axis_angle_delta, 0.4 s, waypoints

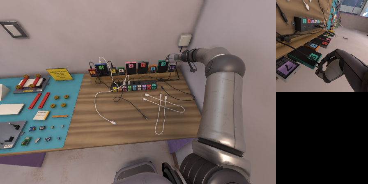R 662 -376 1021, 79 -9 -60, 12 99 0, 0, tips 16 33 90, 16 41 91, 5 38 53, -9 36 47. Base. Head -15 53. Camera 123 -22 1483, 58 -15 -80, -26 -97 0

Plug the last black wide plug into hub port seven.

position: -0.5 -0.1 -2.1; rotation: 0.07 1.00 0.01 2.8; thumb: -0.1 -0.2 0.0; index: 0.0 0.5 -0.1; middle: 0.0 0.0 0.3; ring: 0.0 -0.1 0.3
